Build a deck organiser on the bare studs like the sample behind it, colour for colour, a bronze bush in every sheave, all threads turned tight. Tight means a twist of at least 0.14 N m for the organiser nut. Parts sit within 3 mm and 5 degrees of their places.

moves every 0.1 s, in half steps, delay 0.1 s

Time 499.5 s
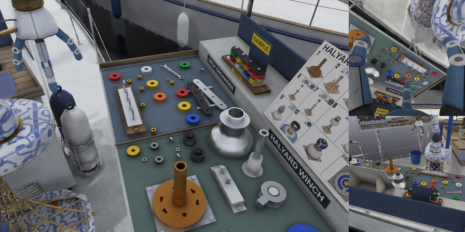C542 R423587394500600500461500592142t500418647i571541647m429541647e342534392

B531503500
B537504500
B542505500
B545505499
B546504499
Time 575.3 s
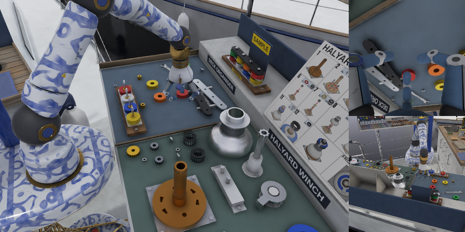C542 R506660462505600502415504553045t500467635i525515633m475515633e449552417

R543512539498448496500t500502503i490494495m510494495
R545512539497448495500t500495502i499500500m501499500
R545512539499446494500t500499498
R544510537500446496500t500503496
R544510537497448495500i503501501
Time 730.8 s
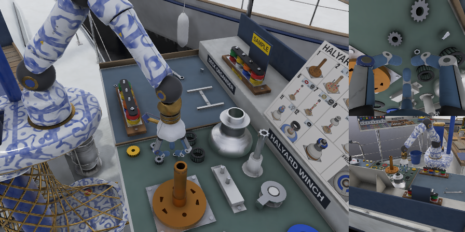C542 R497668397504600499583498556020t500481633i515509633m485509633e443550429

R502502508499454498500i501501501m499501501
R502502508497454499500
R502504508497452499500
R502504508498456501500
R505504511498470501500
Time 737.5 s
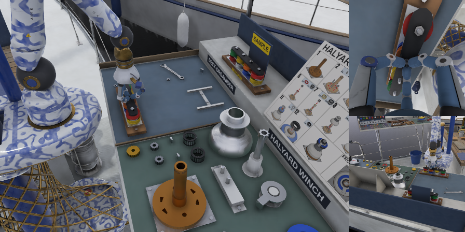C542 R455659457499600500400499492008t500488631i510506631m490506632e408533437

R500500500499526498500
R502500499500548500500i484490486m514491489
R502500499500568500500
R502500499500588500500
R500500500500604500500
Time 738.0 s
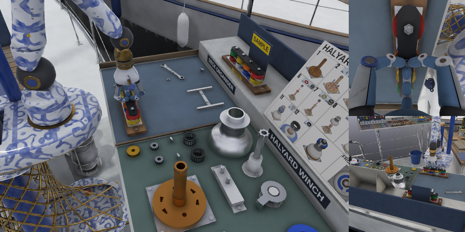C542 R455660457499600500403499525008t500488631i510506631m490506632e408533437

R500500500500610500500
R500500500500612500500
R500500500500612500500
R502500499500612500500
R500500500500612500500
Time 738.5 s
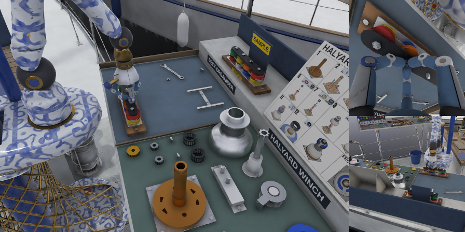C542 R455660457500600500468500595008t500488632i510506631m490506632e407533438

R500500500500612500500
R500500500501612502500
R500500500501610502500
R500500500500612500500
R500500500500612500500
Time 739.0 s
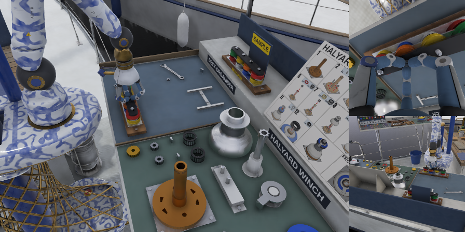C542 R455660457500600500565500576008t500488632i510506631m490505632e407533439

R500500500500612500500
R500502500500612500500
R500500500500612500500
R500500500500612500500
R500500500500612500500
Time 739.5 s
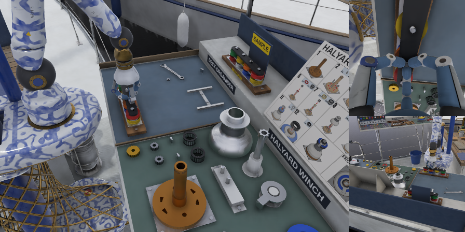C542 R455660457500600500598500482008t500488632i510506631m490505632e407533440

R500500500500612500500
R500500500500612500500
R500500500500612500500
R501500502500612500500
R501502502500610500500
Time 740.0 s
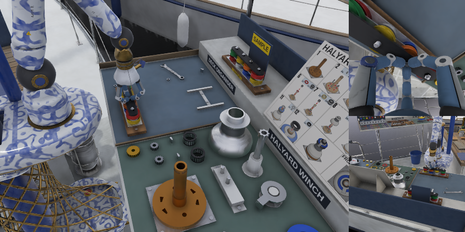C542 R455660457499600500535500406008t500488632i510506631m490505632e407533441

R500502500499610498500
R500500500499612498500
R501502502500612500500
R501502502500604500500
R501500502500566500500
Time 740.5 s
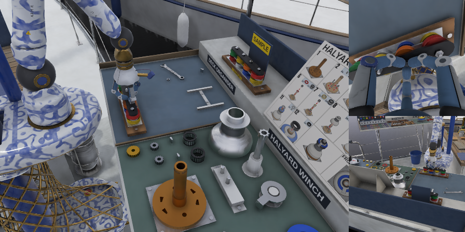C542 R455660457499600500437500422008t500488631i510506631m490506632e407533442

R501500502500526500500
hold
hold
R500502500500492500500t500509494i488492489m511493492
R500502500500484500500t500503498i495497497m504497498
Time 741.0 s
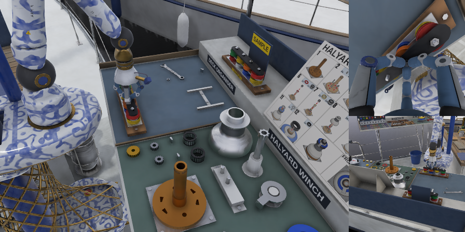C542 R455660457499600500417499445008t500488632i510506631m490506632e406533443

R501502502500478500500t500499500i501500500m500501500
R501502502500468500500t500498500i501501500m499501500
R500502500500434500500t500498500i502501500m498501500
R500502500500402500500t500497500i502501500m498501500
R500500500500386500500t500497500i503501500m497502500
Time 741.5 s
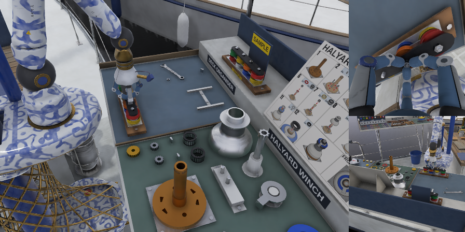C542 R455660457499600500437499422012t500486632i512507632m488506632e407533443

R500500500500384500500t500497500
R500500500500384500500t500499500
R500500500500384500500m499501500
R500498500500384500500
R500498500500384500500t500499501
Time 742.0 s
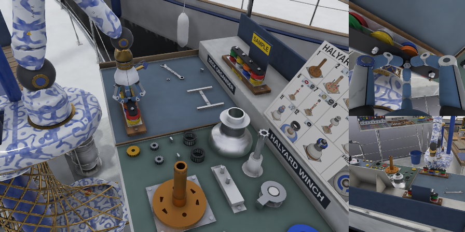C542 R455660457500600499537499407018t500483632i515508632m485508632e407533441

R500500500500384500500i501501501
R502500499500384500500
R502500499501384502500
R500500500501384502500
R500500500500384500500
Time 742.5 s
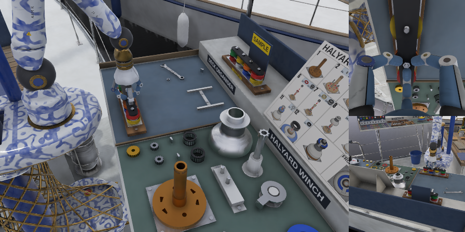C542 R455660457500600500599500489019t500482633i515509633m485509632e408533440

R500500500500384500500
R500500500500384500500
R500500500500384500500
R500498500500384500500
R500498500500384500500
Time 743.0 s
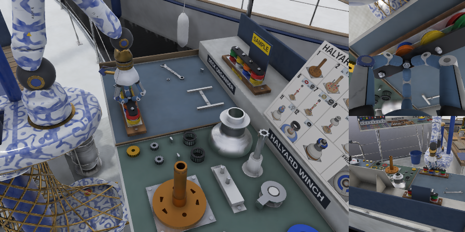C542 R455660457500600500557500582020t500482633i515509633m485509632e408533439

R500500500500384500500
R499500498500384500500
R500500500500384500500
R500500500500384500500
R500500500500384500500
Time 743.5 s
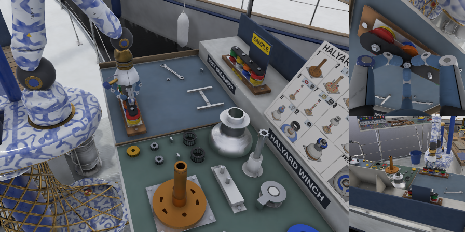C542 R455660457500600500455500589020t500482633i515509633m485509632e408533438

R500500500500392500500
R500500500500432500500
hold
R499500498500496500500
hold
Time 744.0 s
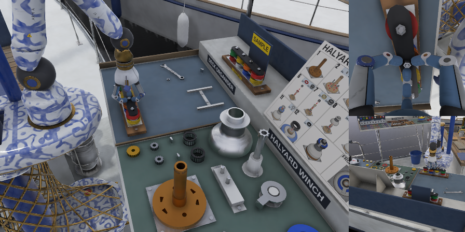C542 R455660457499600500407499536020t500482633i515509633m485509632e409533437

R500498500
R500498500500502500500t500503500i497498500m502499500
R500500500500508500500t500505500i496497500m504498500
R500500500500512500500t500505500i495497500
R500500500500516500500t500505500i495497500m504498500
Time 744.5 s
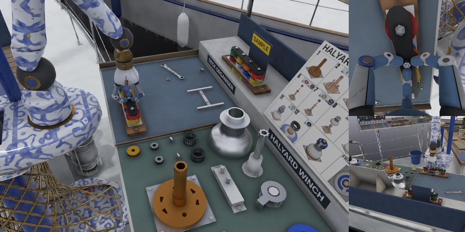C542 R455660457499600500407499538016t500484633i514508633m486508632e409533437

R500500500500524500500t500502500i495497500m504497500
R500500500500560500500t500501499i497499498m502499499
R500500500500596500500t500505496i492496493m507496494
R500500500500612500500t500509493i487493488m512493489
R500500500500616500500t500510493i486492488m513492489
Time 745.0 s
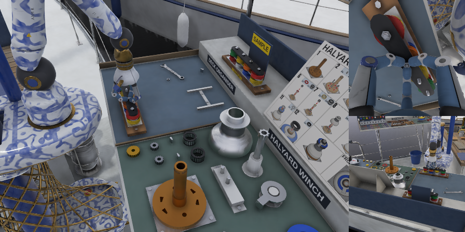C542 R455660457500600500433500574009t500487633i511506633m489507633e408533437

R500500500500618500500
R500498500500618500500i487493490
R500498500500616500500
R500498500500616500500
R500498500500616500500
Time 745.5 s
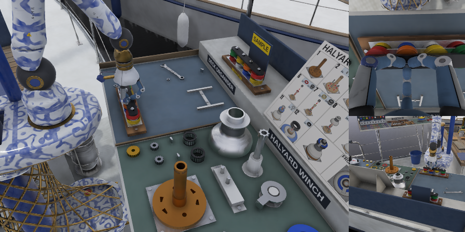C542 R455660457500600500534500594007t500488632i510505632m490506631e408533439

R500498500500618500500
R500498500500618500500
R500498500500616500500
R500498500500616500500
R500498500500618500500
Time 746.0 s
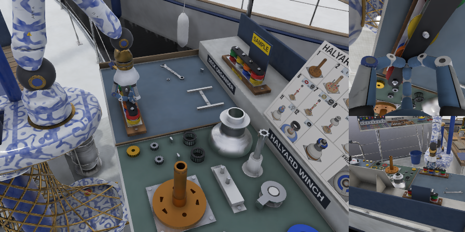C542 R455660457500600500600500504007t500488632i510505632m490506631e408533440

R500498500500618500500
R500498500500616500500
R500498500500616500500
R500498500500616500500
R500498500499616498500
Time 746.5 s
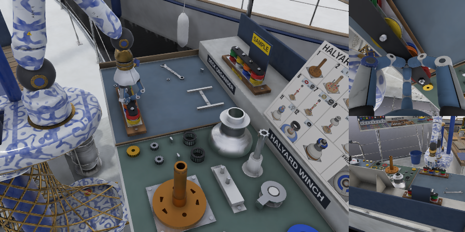C542 R455660457499600500559500419007t500488632i510505632m490506631e408533441

R500498500499618498500
R500498500500618500500
R500498500500616500500
R500498500500616500500
R500498500500610500500
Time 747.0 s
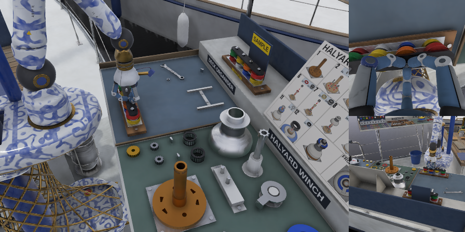C542 R455660457499600500456500410007t500488632i510505632m490506631e407534443

R500498500500570500500
hold
Rt500507495i489495492m509493493
R500498500500500500500t500506496i491496494m507494495
Rt500504497i493497496m506495496
